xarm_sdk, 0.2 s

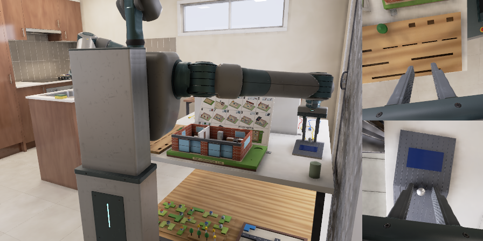R 623 -642 41, 0 0 -100, 18 98 0, 42. L 499 169 178, 0 0 -100, -99 11 0, 39. Base. Camera -807 -486 478, 91 34 -25, 34 -94 -2
right.set_servo_cartesian([623.0, -642.4, 41.1, 179.9, 0.1, 169.8])
right.set_gripper_position(278)
left.set_servo_cartesian([498.7, 168.9, 178.3, 179.9, 0.2, -96.3])
left.set_gripper_position(256)
base.move(0.0, 0.0, 0.0)

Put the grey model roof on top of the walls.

right.set_servo_cartesian([623.6, -642.5, 41.4, 180.2, -0.4, 169.8])
right.set_gripper_position(72)
left.set_servo_cartesian([498.7, 168.9, 178.3, 180.0, 0.3, -96.2])
base.move(0.0, 0.1, 0.0)
